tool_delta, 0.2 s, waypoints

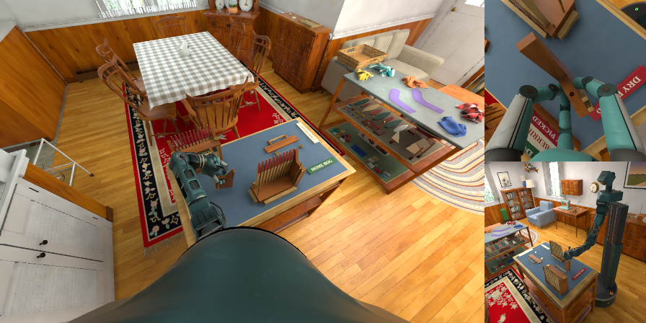R -98 708 429, 37 93 6, -76 34 -55, 10, tips 0 -8 149, 20 11 154, -8 4 150. Base. Camera 1726, 0 81 59, 100 0 0

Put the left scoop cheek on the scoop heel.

R498491500494492516491t500507496i477486488m514492490
